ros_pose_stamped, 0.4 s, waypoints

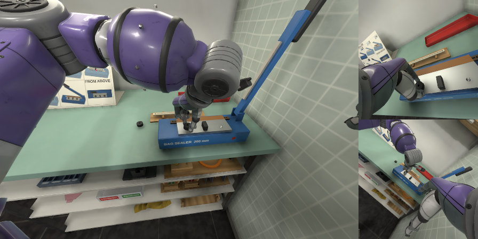R 338 -153 261, 0 0 -100, 80 60 -1, 96, tips 15 -12 123, 21 106 124, 4 106 125, -13 107 122. L 505 117 87, -1 0 -100, -65 -76 0, 12, tips 14 -28 124, 15 -66 126, 7 -44 66, -10 -42 58. Base. Head 22 37. Camera 214 31 339, 74 30 -61, 37 -93 0
right_pose: {position: {x: 0.3384, y: -0.1525, z: 0.2608}, orientation: {x: -0.448, y: -0.894, z: 0.003, w: 0.000}}
right_gripper: {position: 0.0960}
right_thumb: {thumb_x: 0.0150, thumb_y: -0.0120, thumb_z: 0.1231}
right_index: {index_x: 0.0211, index_y: 0.1057, index_z: 0.1242}
right_middle: {middle_x: 0.0040, middle_y: 0.1063, middle_z: 0.1253}
right_ring: {ring_x: -0.0125, ring_y: 0.1067, ring_z: 0.1216}
left_pose: {position: {x: 0.5049, y: 0.1170, z: 0.0871}, orientation: {x: 0.938, y: -0.347, z: -0.003, w: 0.001}}
left_gripper: {position: 0.0123}
left_thumb: {thumb_x: 0.0145, thumb_y: -0.0278, thumb_z: 0.1241}
left_index: {index_x: 0.0148, index_y: -0.0664, index_z: 0.1257}
left_middle: {middle_x: 0.0069, middle_y: -0.0439, middle_z: 0.0662}
left_ring: {ring_x: -0.0104, ring_y: -0.0415, ring_z: 0.0579}
base: {forward: 0.0000, left: 0.0000, turn_left: 0.000}
head: {pan: 0.380, tilt: 0.651}

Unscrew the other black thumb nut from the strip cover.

right_pose: {position: {x: 0.3381, y: -0.1517, z: 0.2610}, orientation: {x: -0.447, y: -0.894, z: 0.003, w: 0.000}}
right_thumb: {thumb_x: 0.0149, thumb_y: -0.0120, thumb_z: 0.1231}
left_pose: {position: {x: 0.5046, y: 0.1173, z: 0.0872}, orientation: {x: 0.698, y: -0.716, z: -0.002, w: 0.001}}
left_gripper: {position: 0.0182}
left_thumb: {thumb_x: 0.0144, thumb_y: -0.0231, thumb_z: 0.1241}
left_index: {index_x: 0.0149, index_y: -0.0694, index_z: 0.1257}
left_middle: {middle_x: 0.0070, middle_y: -0.0439, middle_z: 0.0676}
left_ring: {ring_x: -0.0104, ring_y: -0.0406, ring_z: 0.0590}
base: {forward: 0.0001, left: 0.0000, turn_left: 0.000}
